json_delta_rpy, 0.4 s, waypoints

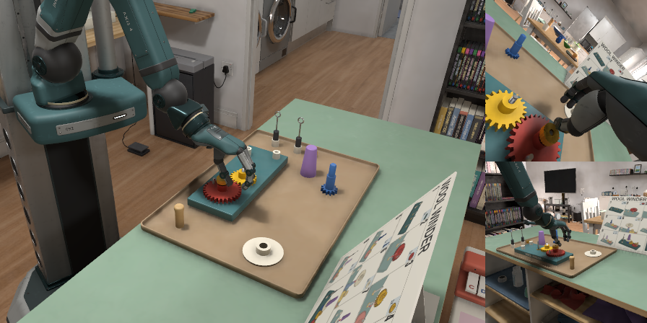R 526 203 83, 27 10 -96, 89 35 29, 31, tips 13 28 123, 22 73 125, 4 73 125. Camera 1184 -315 640, -67 54 -52, 61 79 4

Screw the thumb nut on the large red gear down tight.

{"arm": {"position": {"x": -11.2, "y": -11.6, "z": -2.0}, "rotation": {"roll": 0.0, "pitch": 0.1, "yaw": 0.7}, "grip": 0.46, "thumb": {"thumb_x": 1.8, "thumb_y": -14.0, "thumb_z": 1.8}, "index": {"index_x": -0.1, "index_y": 0.5, "index_z": 0.0}}}
